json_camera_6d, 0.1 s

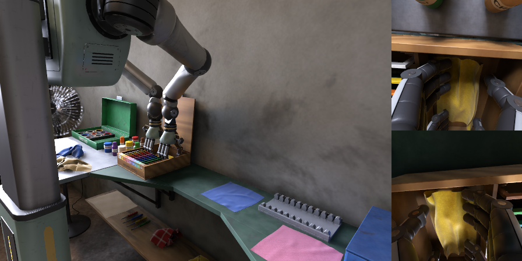R -122 141 1193, -3 97 24, -71 15 -68, 54, tips 0 -55 145, 23 16 147, 0 17 147, -23 17 147. L -204 120 1274, -2 97 24, 72 -15 68, 54, tips 0 55 145, 23 -16 146, 0 -16 146, -23 -16 147. Base. Camera 454, 2 -97 -24
{"right": {"position": [-0.122, 0.141, 1.193], "rotation": [0.700, 0.192, -0.688, -0.714, 0.152, -0.683], "gripper": 0.054, "thumb": [0.000, -0.055, 0.145], "index": [0.023, 0.016, 0.147], "middle": [0.000, 0.017, 0.147], "ring": [-0.023, 0.017, 0.147]}, "left": {"position": [-0.204, 0.120, 1.274], "rotation": [-0.696, -0.185, 0.693, 0.717, -0.147, 0.681], "gripper": 0.054, "thumb": [0.000, 0.055, 0.145], "index": [0.023, -0.016, 0.146], "middle": [0.000, -0.016, 0.146], "ring": [-0.023, -0.016, 0.147]}, "base": [0.000, 0.000, 0.000]}

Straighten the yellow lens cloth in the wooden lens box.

{"right": {"position": [-0.122, 0.142, 1.193], "rotation": [0.699, 0.192, -0.688, -0.714, 0.153, -0.683], "gripper": 0.054, "thumb": [0.000, -0.055, 0.145], "index": [0.023, 0.017, 0.146], "middle": [0.000, 0.017, 0.146], "ring": [-0.023, 0.016, 0.146]}, "left": {"position": [-0.204, 0.121, 1.275], "rotation": [-0.696, -0.185, 0.693, 0.717, -0.148, 0.681], "gripper": 0.054, "thumb": [0.000, 0.057, 0.144], "index": [0.023, -0.016, 0.146], "middle": [0.000, -0.016, 0.146], "ring": [-0.023, -0.017, 0.147]}, "base": [0.000, 0.000, 0.000]}
